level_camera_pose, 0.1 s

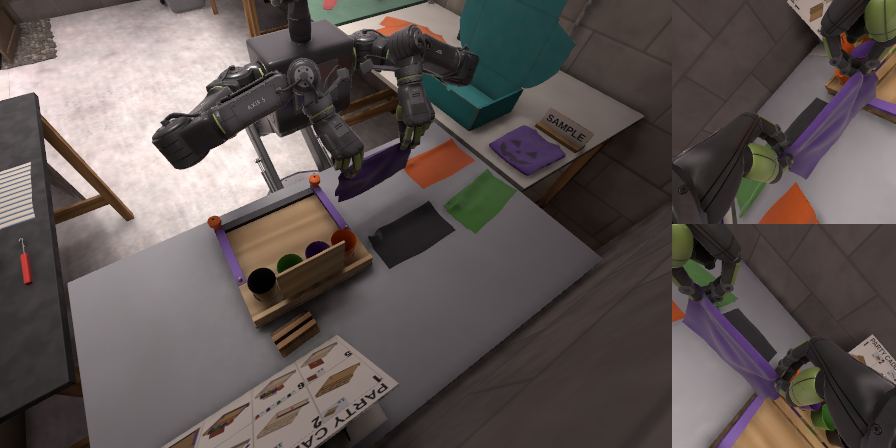R 34 530 516, 4 100 -6, 74 -7 -67, 0, tips 17 43 122, 24 57 125, 6 55 124, -10 43 56, -22 41 51. L 187 532 616, 3 100 -5, -27 6 96, 0, tips 17 -43 122, 23 -58 125, 6 -56 124, -10 -43 56, -22 -42 51. Base. Camera 725, 1 83 56, 100 -1 0
R508633379504600494574493433000t500500500i500500500m500500500r500500500l500500500 L547633404503600495473506596000t500500500i500500500m500500500r500500500l500500500 B500500500

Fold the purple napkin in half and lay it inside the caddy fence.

R507633378t499506497i499494498m501497498 L546633404t500494498i499505498m500503499
